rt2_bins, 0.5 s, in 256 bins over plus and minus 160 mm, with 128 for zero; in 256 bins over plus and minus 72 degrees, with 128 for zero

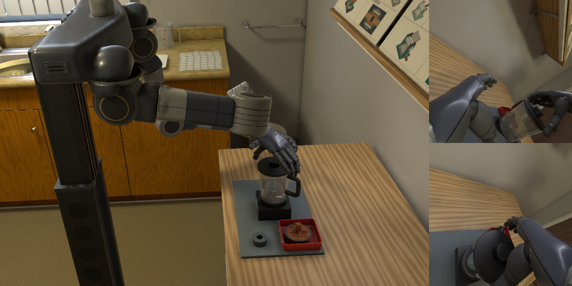R 484 -29 184, 0 0 -100, 76 -65 0, 96, tips 14 -25 116, 21 119 116, 4 119 118, -13 119 114, -28 115 94. L 502 127 151, -13 -99 1, -99 13 0, 96, tips 15 25 116, 21 -119 116, 4 -119 117, -13 -120 114, -28 -116 93. Base. Camera 272 -1165 929, 2 87 -50, 100 -5 -4

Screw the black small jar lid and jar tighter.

0 127 127 127 129 128 230 0 128 128 128 128 128 128 128 128 128 128 128 128 128 128 128 128 128 128 128 128 128 0 128 128 128 128 128 128 128 128 128 128 128 128 128 128 128 128 128 128
